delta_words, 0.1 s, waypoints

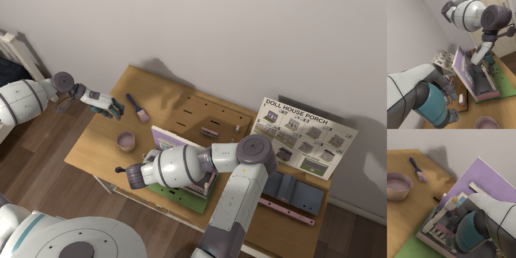R -167 1318 467, 6 100 -2, 39 0 92, 5, tips 21 46 153, 33 71 154, 9 70 154. L -351 1178 660, 26 97 -3, -96 26 9, 19, tips 21 -38 153, 34 -78 155, 9 -78 155. Base. Camera 1441, 0 89 45, 100 0 0

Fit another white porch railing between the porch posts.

R right 1 down 4 away 2 tipaway 0 close 5t501516495i499491497m500492496 L left 1 open 1t500501500i500500500 B500500500
